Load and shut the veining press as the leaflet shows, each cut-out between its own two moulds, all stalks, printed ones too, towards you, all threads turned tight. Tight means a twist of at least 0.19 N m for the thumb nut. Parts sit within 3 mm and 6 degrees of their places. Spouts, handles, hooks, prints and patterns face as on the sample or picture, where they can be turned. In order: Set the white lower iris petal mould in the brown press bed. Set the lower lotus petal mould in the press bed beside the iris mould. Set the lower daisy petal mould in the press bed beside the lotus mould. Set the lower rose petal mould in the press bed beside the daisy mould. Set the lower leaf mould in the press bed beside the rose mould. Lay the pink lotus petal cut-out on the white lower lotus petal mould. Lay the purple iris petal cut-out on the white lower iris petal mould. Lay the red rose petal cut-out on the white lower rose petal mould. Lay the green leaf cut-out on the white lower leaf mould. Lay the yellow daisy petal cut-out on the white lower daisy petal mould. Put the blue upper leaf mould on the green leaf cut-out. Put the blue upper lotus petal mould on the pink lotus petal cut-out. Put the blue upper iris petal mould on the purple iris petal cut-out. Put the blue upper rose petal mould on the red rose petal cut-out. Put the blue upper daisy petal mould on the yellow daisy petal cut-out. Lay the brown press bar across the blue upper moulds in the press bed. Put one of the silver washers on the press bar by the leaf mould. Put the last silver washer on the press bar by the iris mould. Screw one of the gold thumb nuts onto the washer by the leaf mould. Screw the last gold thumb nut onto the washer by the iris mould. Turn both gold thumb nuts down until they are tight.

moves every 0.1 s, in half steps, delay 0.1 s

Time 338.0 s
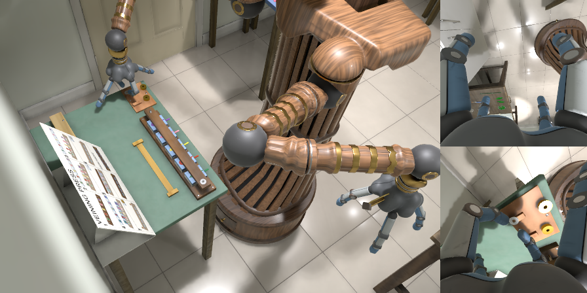C556 R413840545500600500571500429033t500474663i644500659m500526663r356500659e445716629 L625761368500600500405500532195t500610679i610500679m500390679r390500679e524696381

R502520501
R502510501
hold
hold
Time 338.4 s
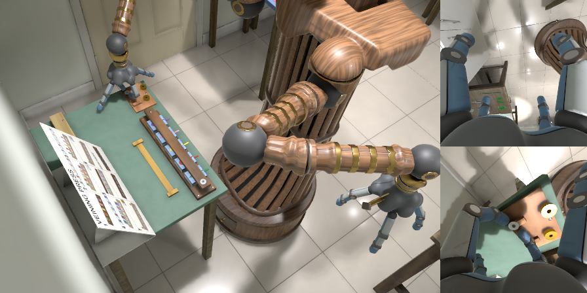C556 R413843545500600500571500429033t500474663i644500659m500526663r356500659e444718629 L625761368500600500405500532195t500610679i610500679m500390679r390500679e524695381

Rt500503500i502500498m500497500r498500498
Rt500505500m500495500
Rt500505500m500495500
Rt500505500m500495500
Rt500505500m500495500
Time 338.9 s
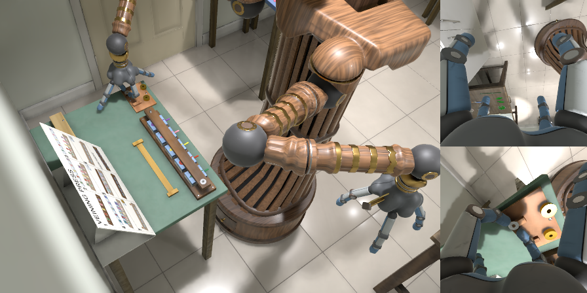C556 R413843545500600500571500429023t500479663i643500660m500521663r357500660e444718629 L625761368500600500405500532195t500610679i610500679m500390679r390500679e524695381

Rt500505500m500495500
Rt500505500m500495500
Rt500501499m500498498
R500498502i501500499m500497497r499500499
